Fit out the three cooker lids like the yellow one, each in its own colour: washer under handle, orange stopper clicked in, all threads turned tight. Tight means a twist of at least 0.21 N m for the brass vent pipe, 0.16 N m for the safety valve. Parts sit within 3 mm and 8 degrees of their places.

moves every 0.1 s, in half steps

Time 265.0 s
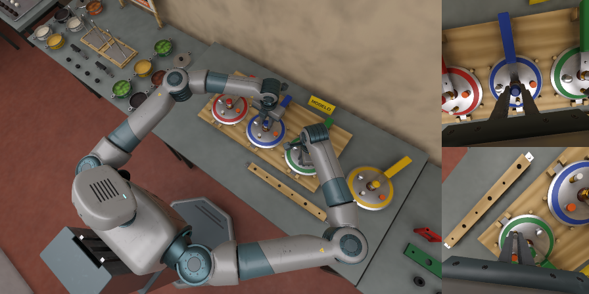C567 R551762332500600499504501600012e559702248 L517759377500600500577500436027e433689388

hold
L497502497
hold
hold
R498498499
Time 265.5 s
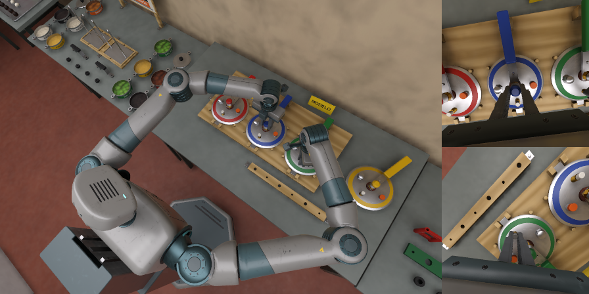C567 R551764332500600499504501600012e559703248 L517760376500600500577500436027e433689388

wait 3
R497498497
hold
hold
R498498499
hold
hold
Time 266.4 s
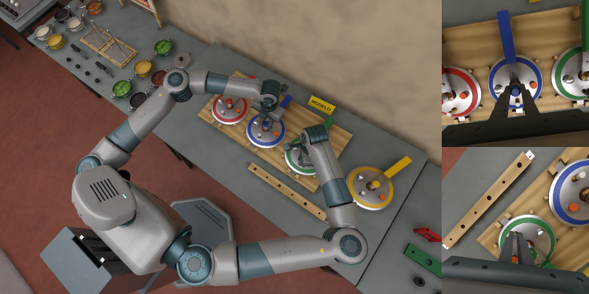C567 R551764332500600499504501600012e559703248 L517760376500600500577500436027e433689388

R498498499500500500511 L497498500500500500510
hold
hold
L496498499
